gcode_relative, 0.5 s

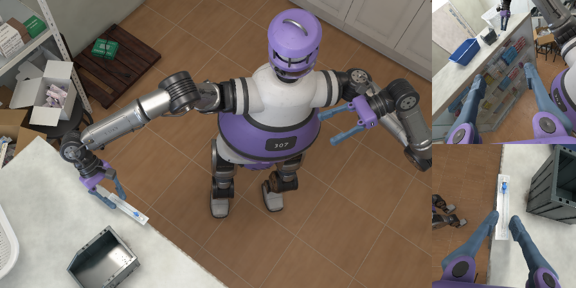R 393 -582 73, 50 40 -77, 62 -78 0, 22. L 315 38 246, 17 -90 -40, -98 -10 -19, 75. Camera 838 -392 1295, -43 9 -90, 13 99 4

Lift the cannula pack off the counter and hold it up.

T1 G91 G1 X14.9 Y113.2 Z11.1 A0.0 B-0.1 C20.1 S16.2
T2 G91 G1 X50.0 Y-107.8 Z-58.2 A10.3 B6.9 C0.8 S56.9
